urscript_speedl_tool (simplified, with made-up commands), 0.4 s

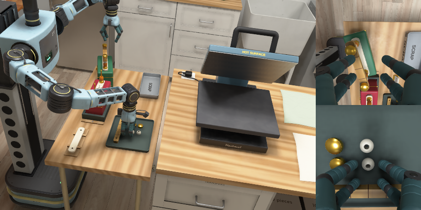R -48 1067 1156, 0 100 0, -12 0 -99, 34, tips 19 -25 131, 19 25 131, -19 24 131, -19 -23 131. L -182 836 1638, 0 100 0, 99 0 -13, 44, tips 19 30 131, 19 -30 131, -19 -30 131, -19 30 131. Base. Camera 1090, 5 61 79, 100 -9 0

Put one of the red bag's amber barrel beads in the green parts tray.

right: speedl(in_tool([-0.030, -0.014, -0.136, 0.00, 0.00, 0.00]), a=5)
right: rq_move(178)
right: set_thumb([0.000, 0.000, 0.000])
right: set_index([0.000, 0.000, 0.000])
right: set_middle([0.000, 0.000, 0.000])
right: set_ring([0.000, 0.000, 0.000])
left: speedl(in_tool([0.000, 0.000, 0.000, 0.00, 0.00, 0.00]), a=5)
left: rq_move(155)
left: set_thumb([0.000, 0.000, 0.000])
left: set_index([0.000, 0.000, 0.000])
left: set_middle([0.000, 0.000, 0.000])
left: set_ring([0.000, 0.000, 0.000])
set_base([0.000, 0.000, 0.000])
